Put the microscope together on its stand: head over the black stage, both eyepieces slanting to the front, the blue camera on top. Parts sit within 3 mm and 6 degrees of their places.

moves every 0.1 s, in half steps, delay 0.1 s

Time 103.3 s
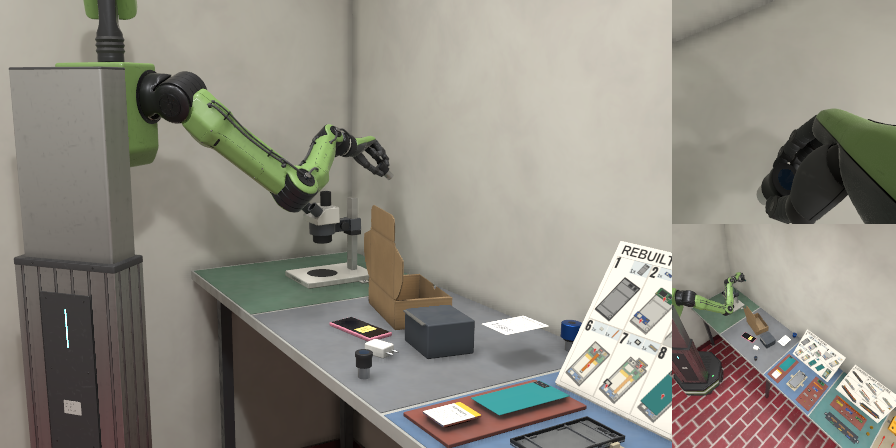C512 R533564773569570518530450581026t515526624i524568625m506567625r489543556e475566677

B488500510
B475500521
R496494496 B461499533
R494492495 B450498543
B442497550
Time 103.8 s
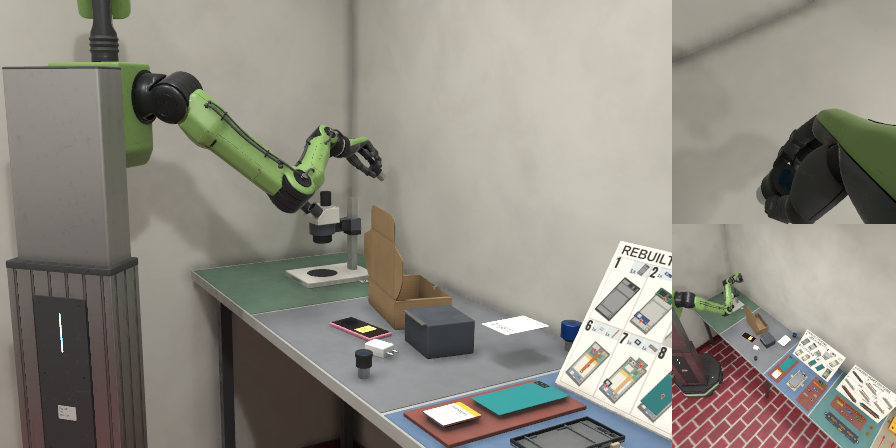C512 R523565774568570522525450583026t516526624i524568625m506566625r489543556e470566673

B437497553
R500500500 B434497554
B434497553
B439497550
B445497545
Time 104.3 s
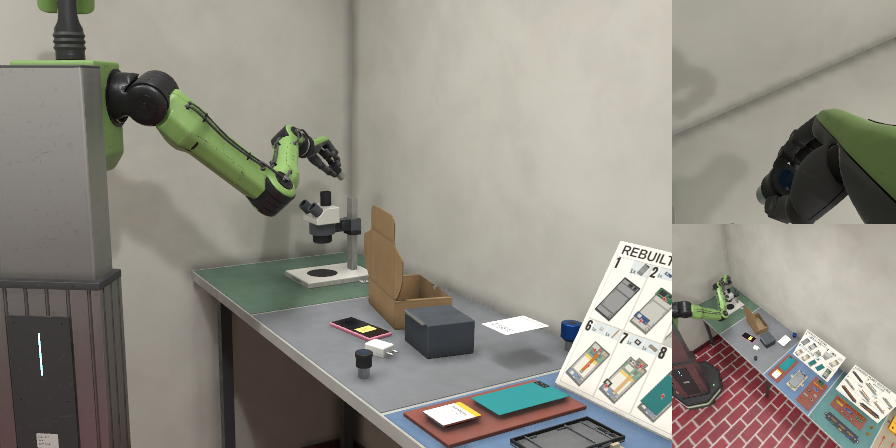C512 R492564769562570535509450586026t516526624i524568625m506566625r489543556e460566661

B455498536
R502504504 B467499526
B481499515
R504502502
hold
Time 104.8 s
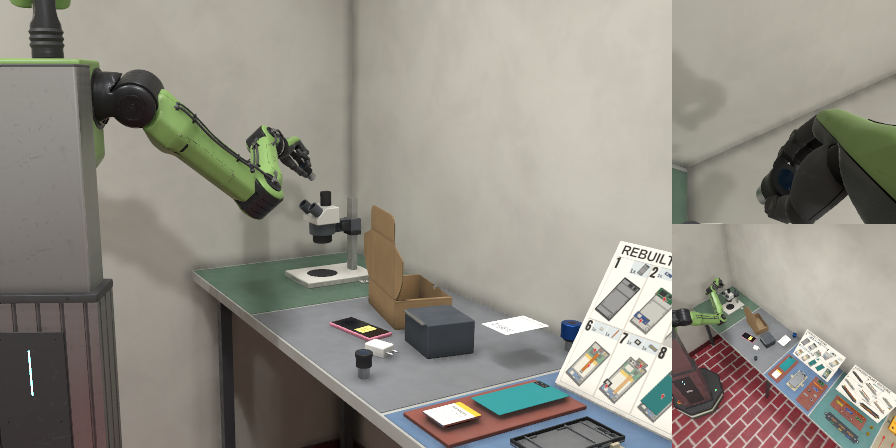C512 R476564764559570541499450586026t516526624i524568625m506566625r489543556e456566654

hold
Rt501522493m500491497
hold
R498498498
hold
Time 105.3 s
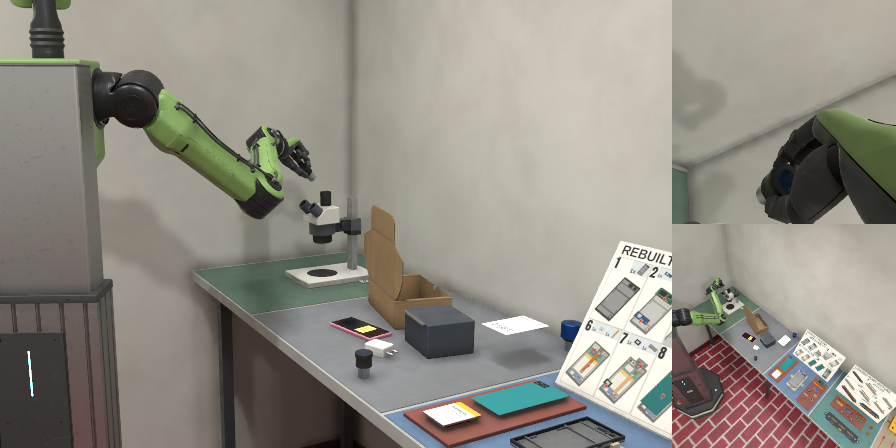C512 R477564764559570541500450586026t516526624i524568625m506567625r489543556e456566654

hold
hold
hold
R492512495498494496500
R485526494493490489500
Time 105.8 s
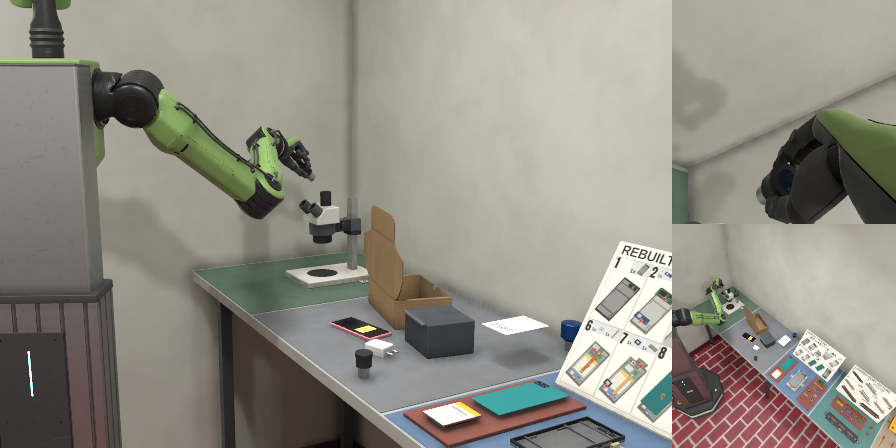C512 R477564764559570541499450586026t516526624i524568625m506567625r489543556e456566654

R473532491486488482500
R463528492480488480500
R457518493474492481500
R455508493470496484500
R459508485473500491500
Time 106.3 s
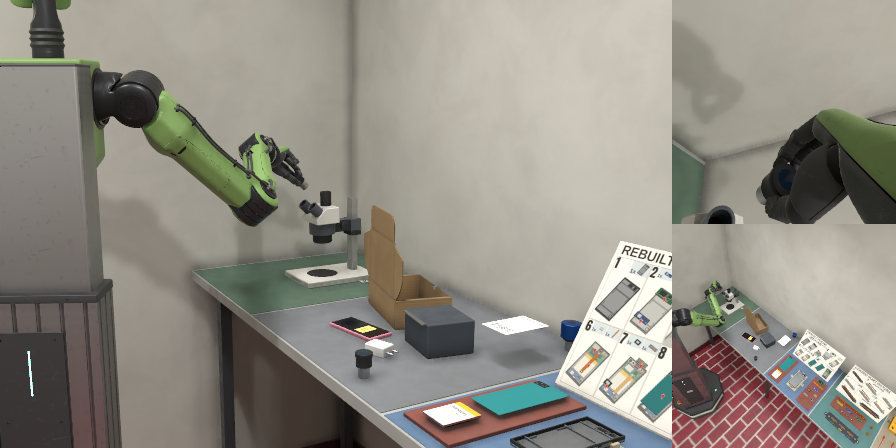C512 R469571762566567535485466593026t516526624i524568625m506567625r489543556e450571656

R469516474480502500500
R493526471495504508500
R515534476509504511500
R520532482515502512500
R513524487513500510500
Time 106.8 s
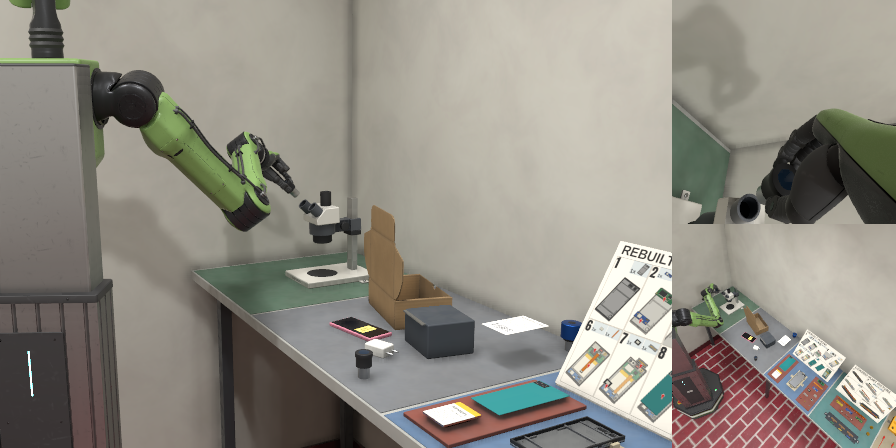C512 R467577756565571529488472595026t516526624i524568625m506567625r489543556e451572650

R505512492
hold
hold
hold
R500500500
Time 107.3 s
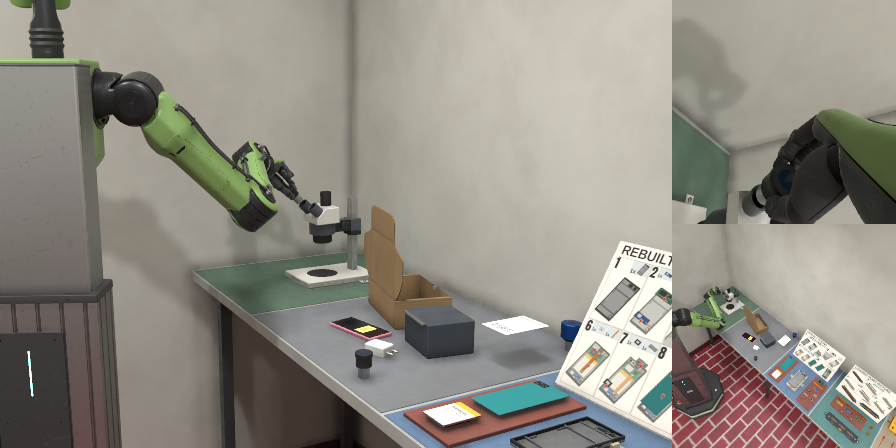C512 R468579755562571532489467594026t516526624i524568625m506567625r489543556e453572647

R502502500
R502502502
R504504502500498498500
R506506505
R508508503500498498500
R508508503
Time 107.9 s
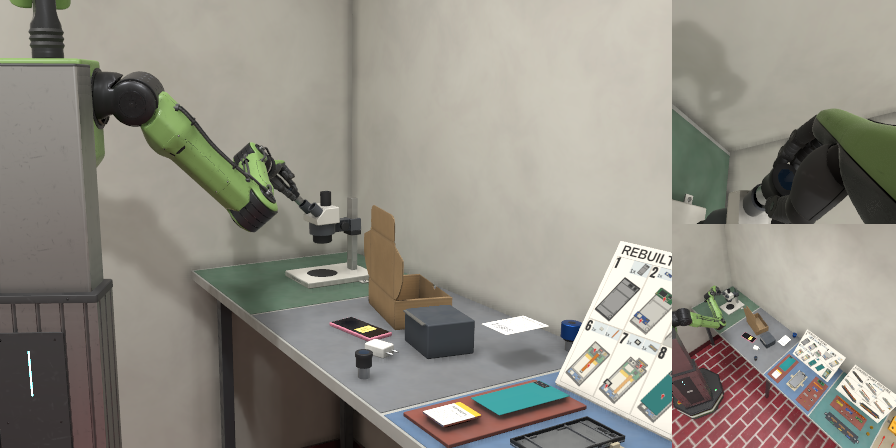C512 R469580756563571533487467594026t516526624i524568625m506567625r489543556e453572647

R508508503
R508508505
R508506505
R506506505
R506506503
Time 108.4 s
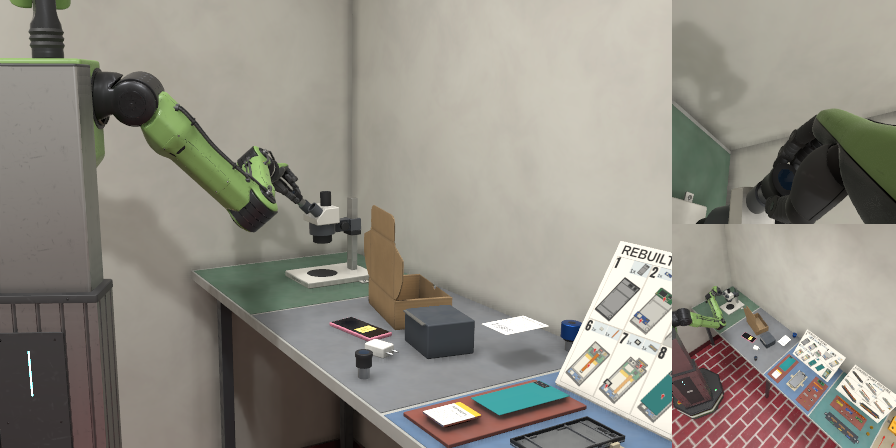C512 R471582757563570533487467594026t516526624i524568625m506567625r489543556e453572647

R508508503
R508508503
R506506503
R506506503
R506506503
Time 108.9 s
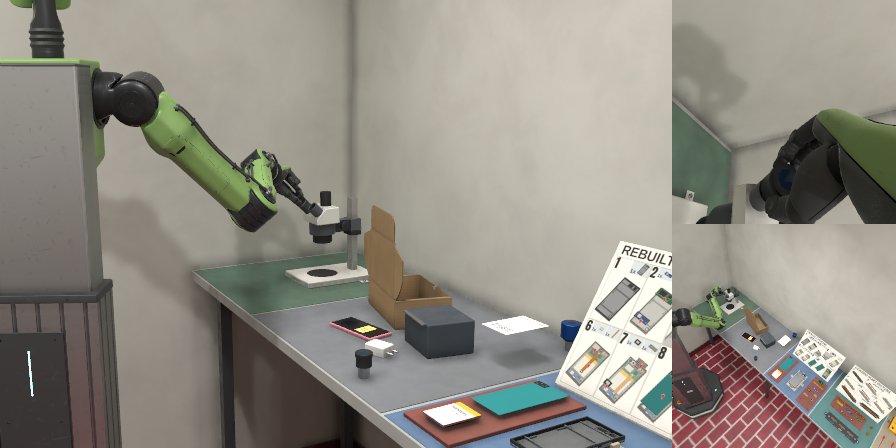C512 R473584758563570533487467594026t516526624i524568625m506567625r489543556e453572647

R504504502
R502502502
hold
hold
R502502500t500511497i498493498m501495498
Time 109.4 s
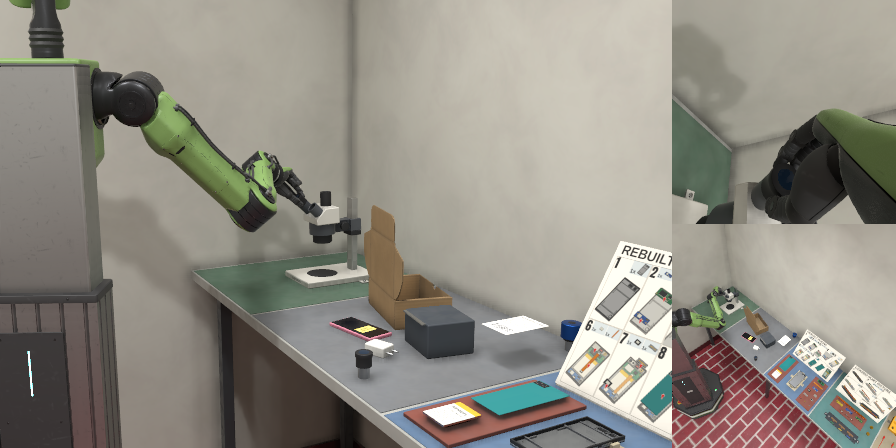C512 R473585758563570533487467594029t516524625i524569626m506568625r489543556e453572648

Rt500501500i500500501m500499500
Rt500499500i500502500m500502500
Rt500498500i500503500m499503500
Rt500497500i500504500m500504500
Rt500492500i500508500m500508500r500499502
Rt500490500i500510500m500510500r501498506
Ri500507500m500508500r501497507
Rr501498506
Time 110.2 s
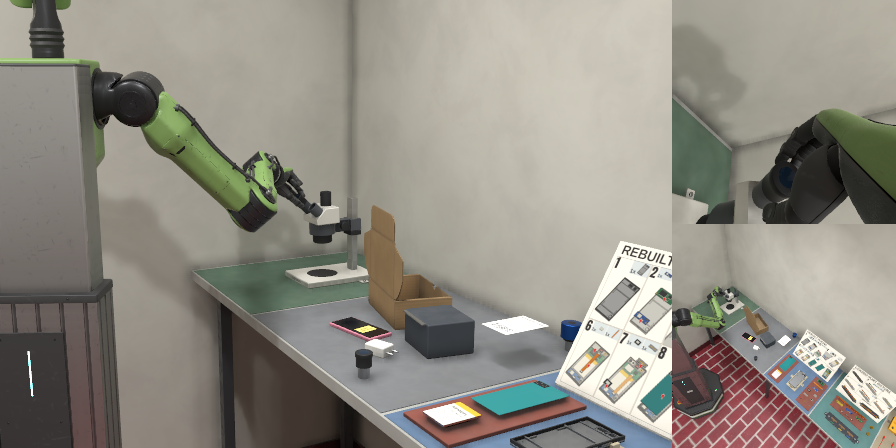C512 R474585758563570533487467594047t516516625i524578625m506577625r490541560e453572647

Rr500500504
Rr500500503
hold
R496496500t499500500
R489488495
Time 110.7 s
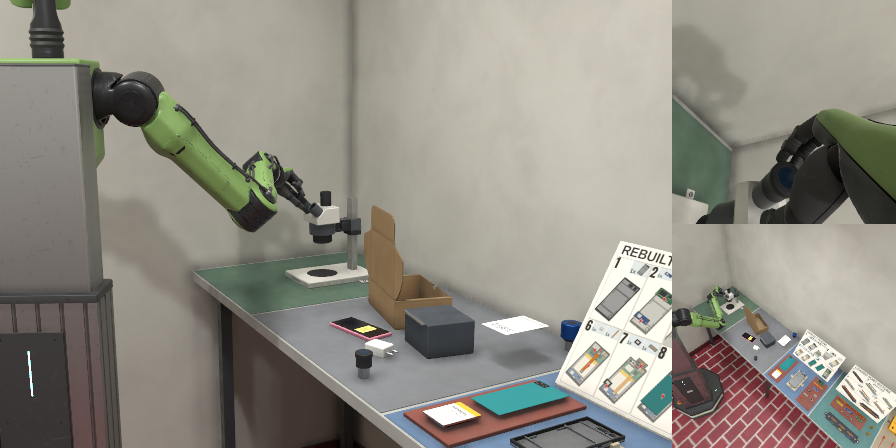C512 R474585758563570533487467594051t516513624i524580626m506580625r490540565e453572647

R479478490
R470468482
R457478473496498500500
R446502462492496501500
R445534454488496503500
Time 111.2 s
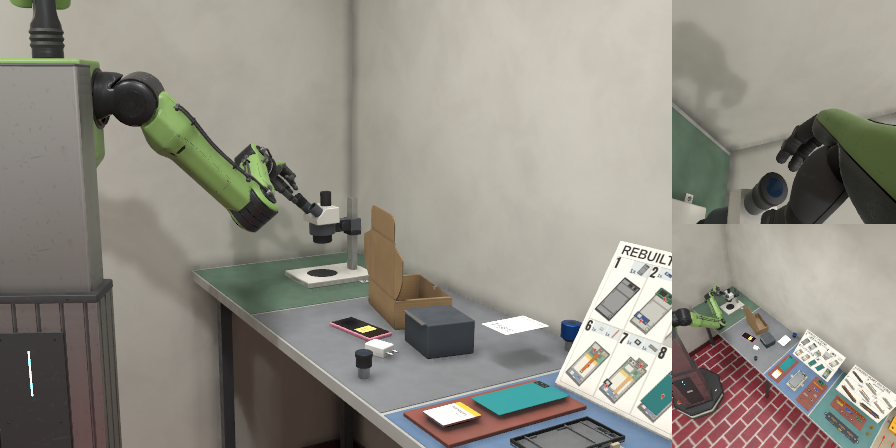C512 R466580754562571533486469594051t515513624i524580626m506580625r490540566e453573645

R449560450485494504500
R454576446483494506500
R456580443483494506500
R455578439483494506500
R455574437483494506500
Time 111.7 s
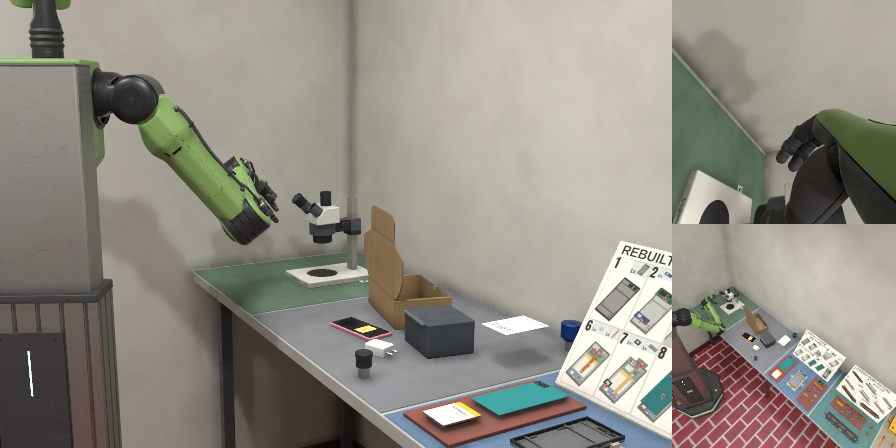C512 R453599738557578525482482597051t515513624i524580626m506580625r490540566e449579633

R455570433481496506500
R458568429481496506500
R459562431483496508500
R463554435485496506500
R470542444487498507500
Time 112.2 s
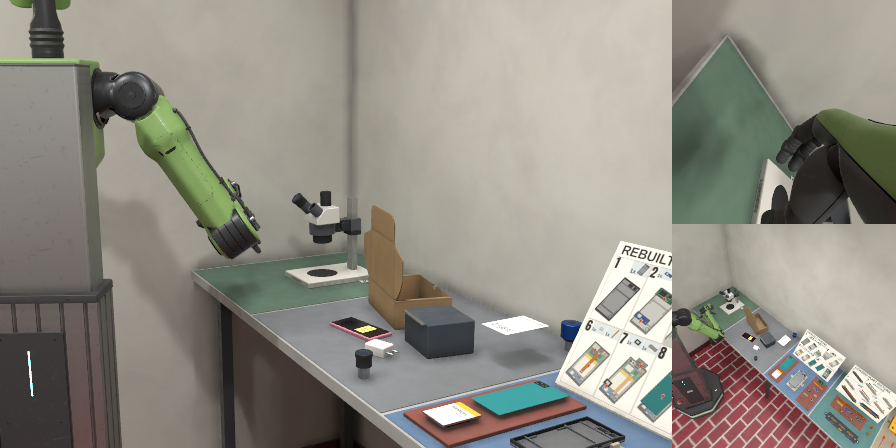C512 R442615720552584515478495598051t515513624i524580626m506580625r490540566e444582620

R477532457491498505500
R485520472494498503500
R491510487
hold
hold
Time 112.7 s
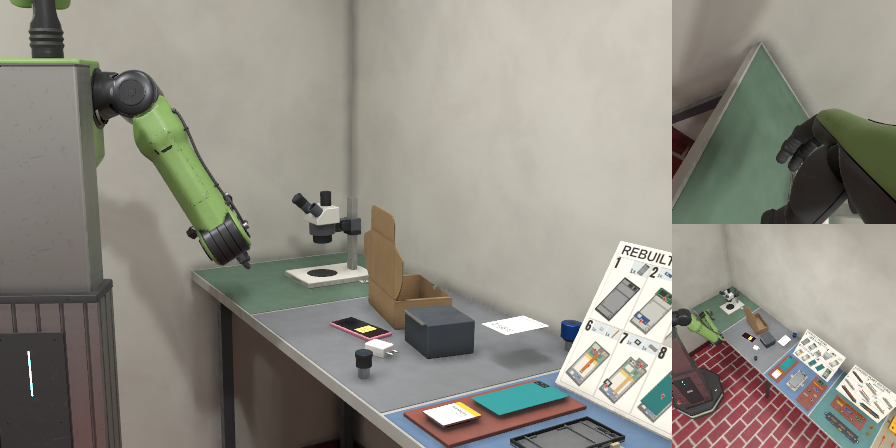C512 R439620714550586512477500597051t515513624i524580626m506580625r490540566e442583615

hold
B500500497
B500500489
B500500477
R502500498 B500500464
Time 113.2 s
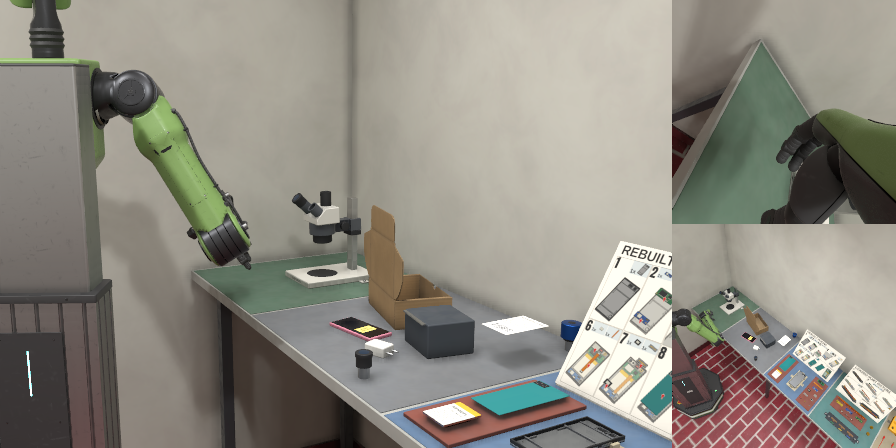C512 R442620711550586510480500598051t515513624i524580626m506580625r490540566e442583612

B500500452
B500500442
B500500434
R500500498500502500500 B500500427
B500500422
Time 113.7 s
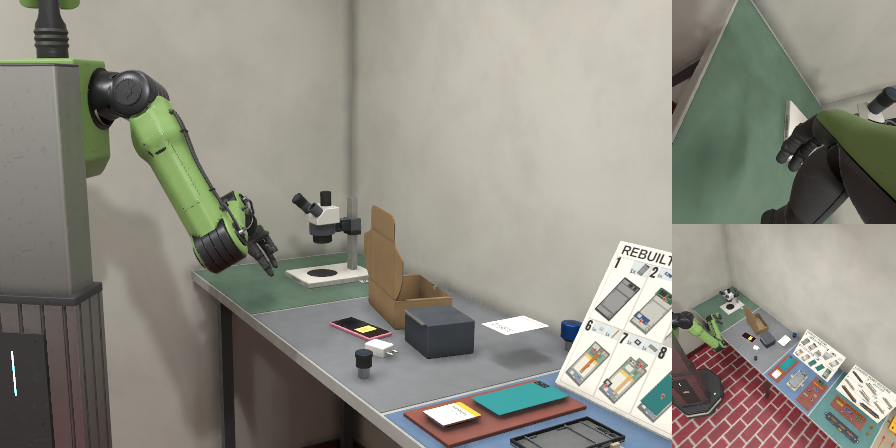C512 R462620691551586499502500600051t515513624i524580626m506580625r490540566e442583594

B499500418
B499500418
R500498500 B499500419
B499500422
B499500427
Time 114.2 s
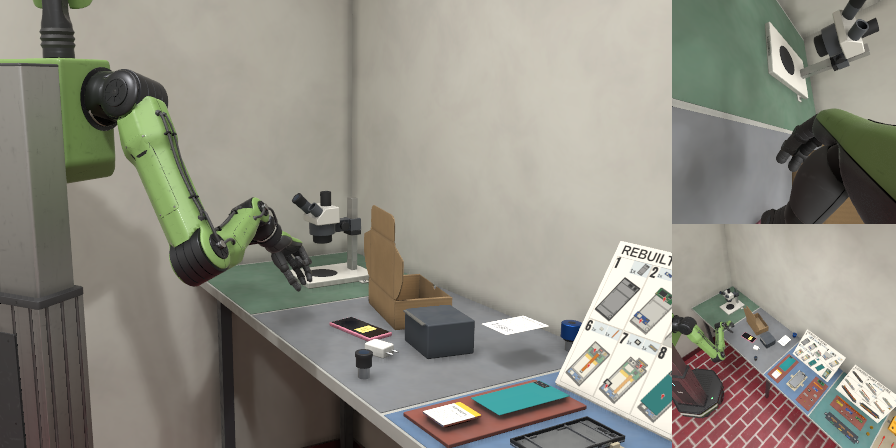C512 R484620654548586483533500594051t515513624i524580626m506580625r490540566e435583570

B499500434
B499500443
B499500454
R500500502 B499500465
B499499477
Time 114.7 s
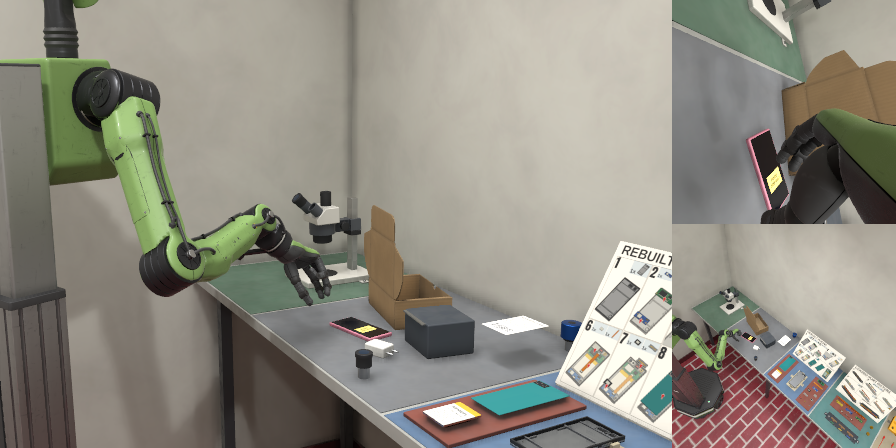C512 R490620632545586476548500588051t515513624i524580626m506580625r490540566e427583556

B500499489
R500500504500498500500 B503499491
R500500504 B508499483
R500500500500500500500 B515499469
B522499457
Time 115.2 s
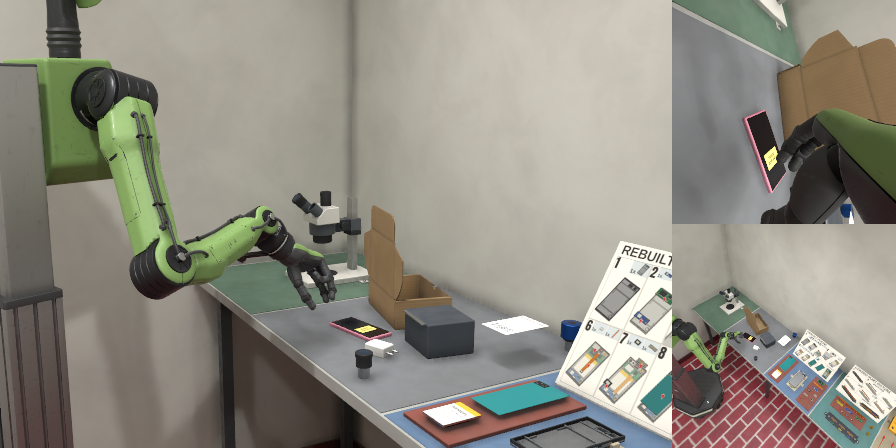C512 R494620622543586472556499583051t515513624i524580626m506580625r490540566e425583553

B528498447
R502502500 B532498439
B535498433
R500500498 B536498429
B536498428
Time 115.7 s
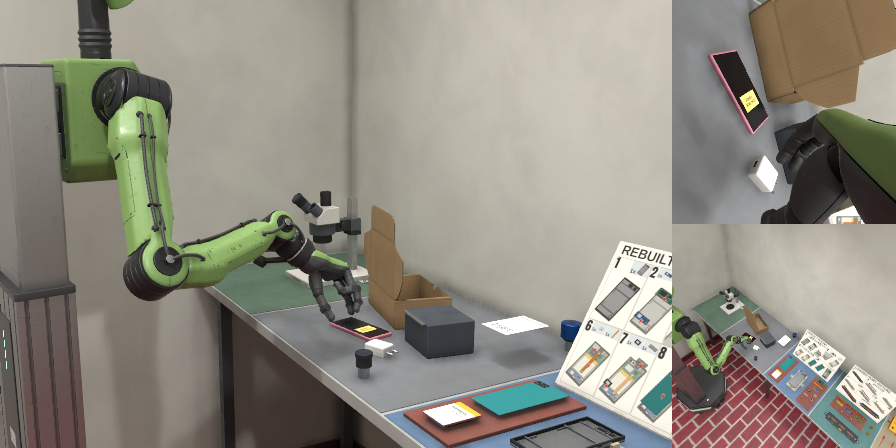C512 R506620602535586463573499568051t515513624i524580626m506580625r490540566e422583549

B534498431
B532498436
B527499445
B521499457
R500498500 B515500470
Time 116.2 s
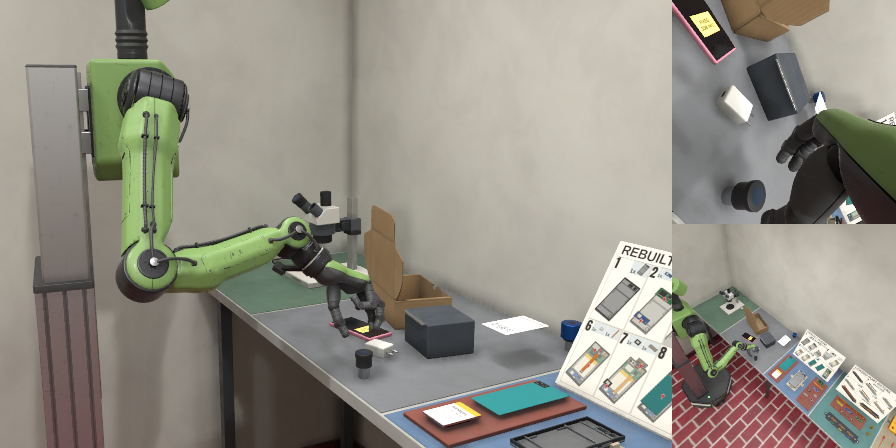C512 R513620579526586456586500551051t515513624i524580626m506580625r490540566e419583546

R500498502 B508500483
hold
hold
hold
hold
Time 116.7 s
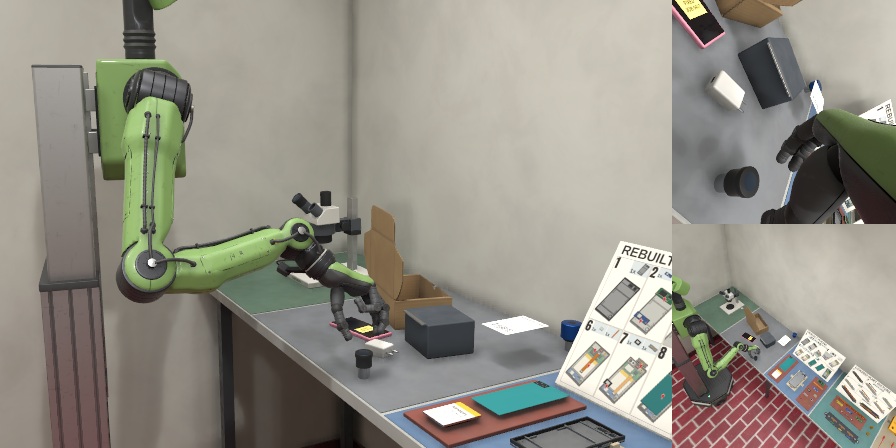C512 R513620577525586456588499548051t515513624i524580626m506580625r490540566e419583546

hold
hold
hold
hold
hold
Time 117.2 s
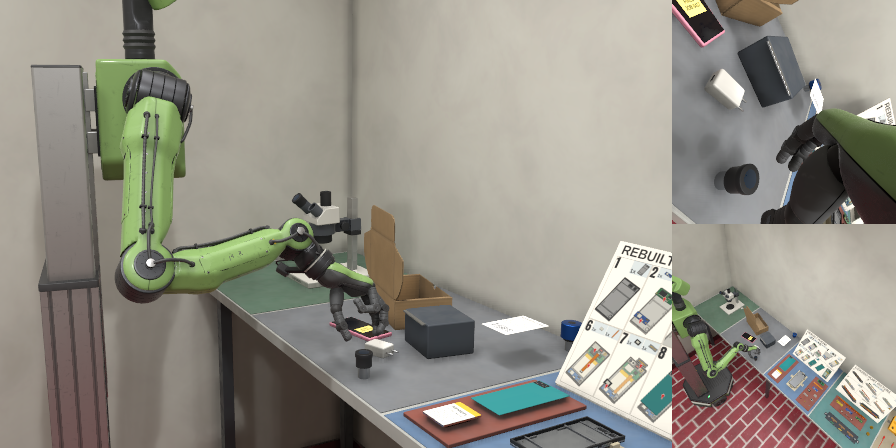C512 R513620576525586456588499548051t515513624i524580626m506580625r490540566e419583546

hold
R501514506500498500500
R503530510500494500500
R501542512500492502500
R501546508500492500500
R500542504502494500500
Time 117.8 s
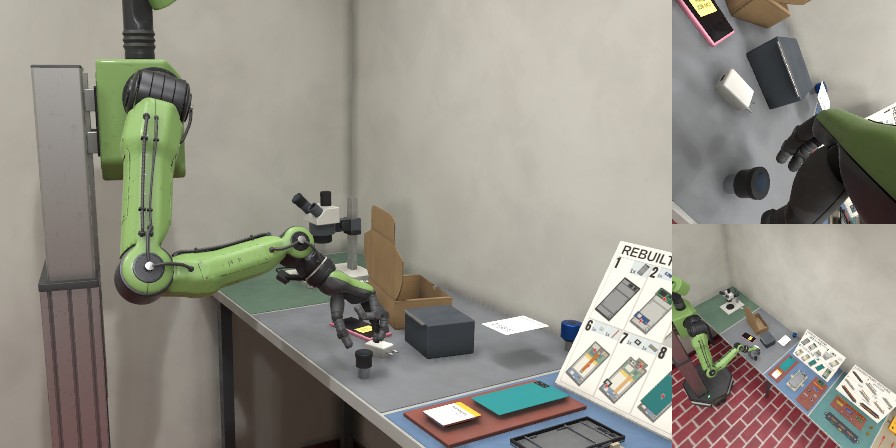C512 R514627578526586457585500552051t515513624i524580626m506580625r490540566e417585550

R500536502
R500526502500498500500
R500518502500498500500
R498510500
R498504500
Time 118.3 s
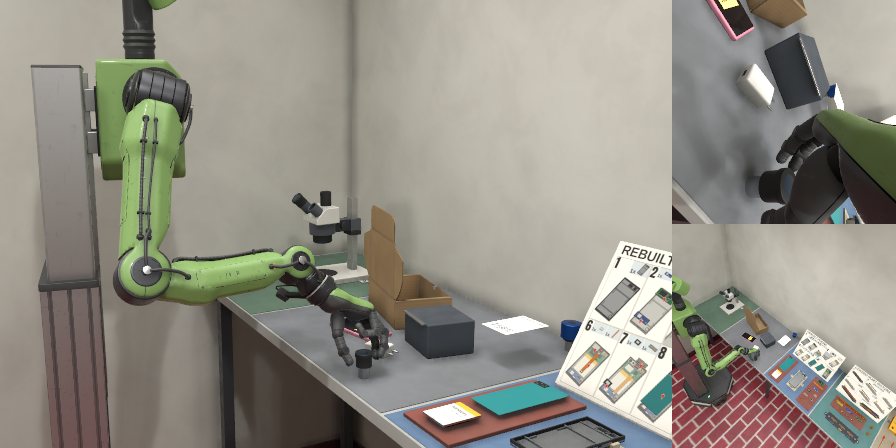C512 R514634578527587458584500554051t515513624i524580626m506580625r490540566e416587552

hold
hold
Rt500505500i500495500m500495500
hold
Rt500505500i500495500
Rt500504500i500494500m500495500
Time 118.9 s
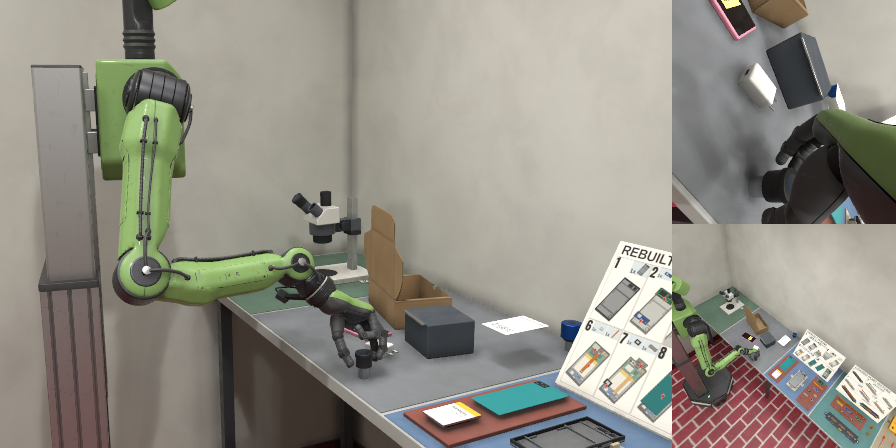C512 R514634578527587458584500554043t515517624i524576626m506575625r490540566e416587552

Rt500504500i500494500m500495500
Rt500504500i500494500
Rt500504500i500494500m500495500
Rt500504500i500494500m500495500
Rt500505500i500494500
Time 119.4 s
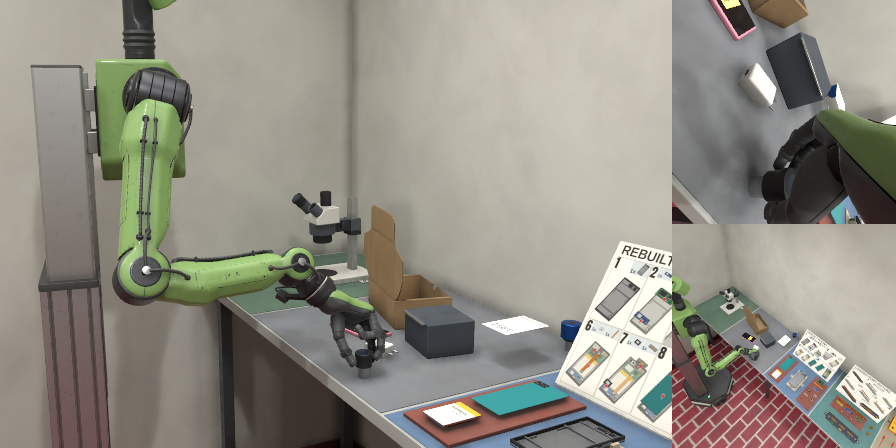C512 R514634578527587458584500554031t515522625i524568626m506569625r490540566e416587552

Rt500501500i499498500m501500500
Rt501510498i499495498m500497499r500500499
Rt502518495i498491497m500493497r500500497
Rt502524493i498487496m499489496
Rr500500497
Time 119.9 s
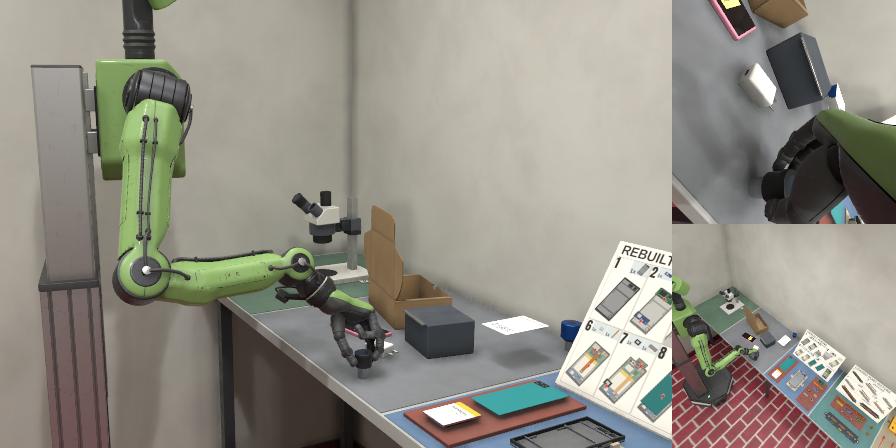C512 R514634578527587458584500554027t515525624i524566626m506567625r490540564e416587552

R500494500t502523493i498486496m500489496r500500497
R500482500500502500500
R500464500500504500500r500500497
R502448500498506500500
R513436491492504497500r500501497
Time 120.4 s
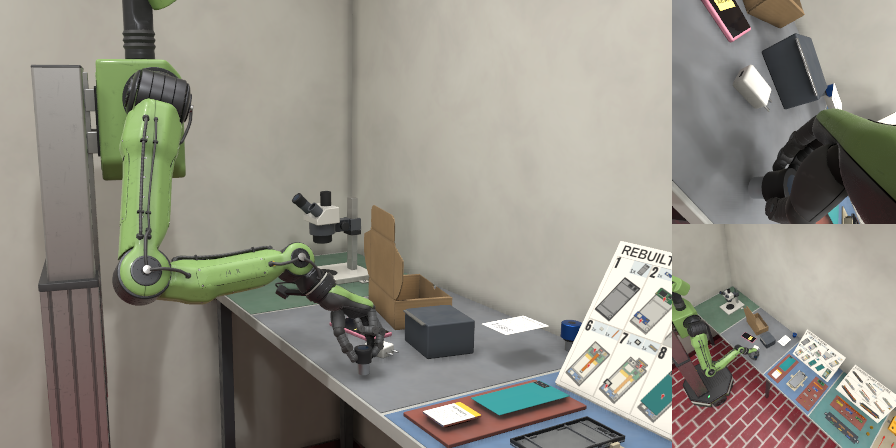C512 R514627578526586457585500552026t515525624i524566626m506567625r490540559e417585550

R529426475485498492500
R543424459477494489500
R554428446471490489500r500501499
R561430440467488486500
R559430438465486488500
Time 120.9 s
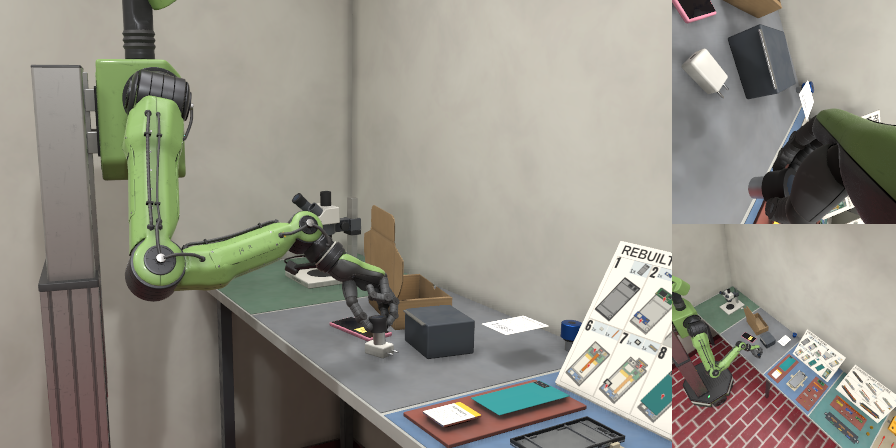C512 R524610569535575444583503556026t515525624i524566626m506567625r490541557e428578540

R557424440463486488500r500501499
R555420442465488488500
R554416446465490488500
R550414447465490488500
R548412449467492488500
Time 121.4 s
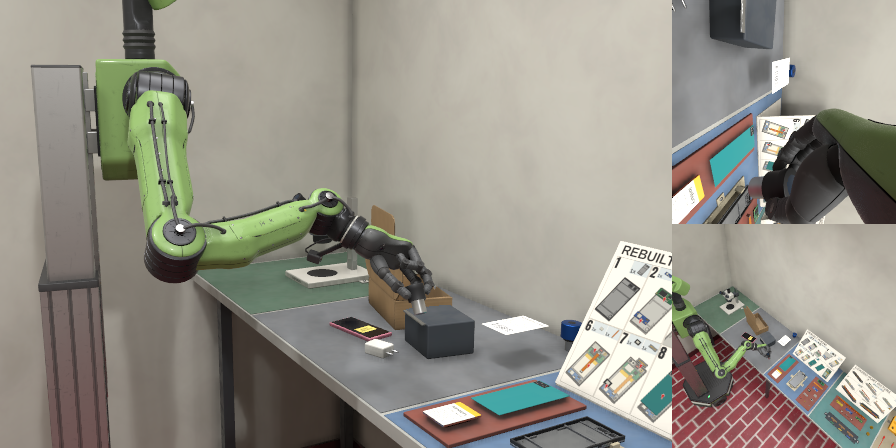C512 R538590553548551429577513562026t515525624i524566626m506567625r490543556e438565530

R544408451467492488500
R539410456469494488500
R532418463471496491500
R525432471477496493500
R519444478481498494500
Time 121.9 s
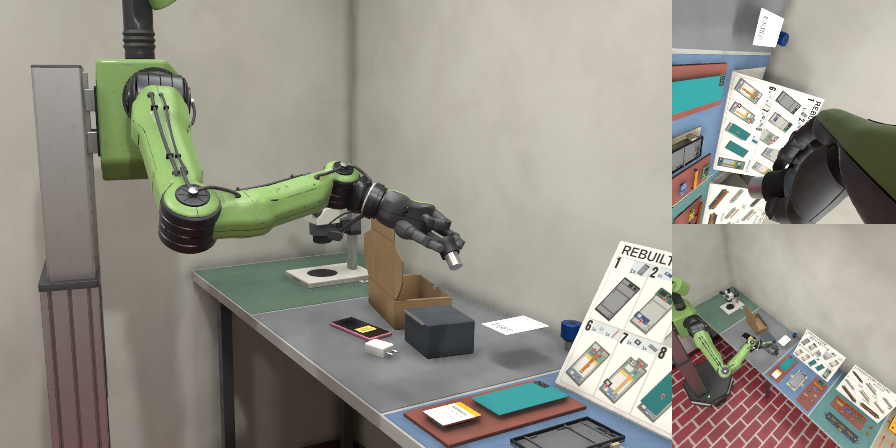C512 R549567542556525421575523561026t515525624i524566626m506567625r490543556e445552523

R512462485488498497500
R505482492494500497500
hold
hold
hold
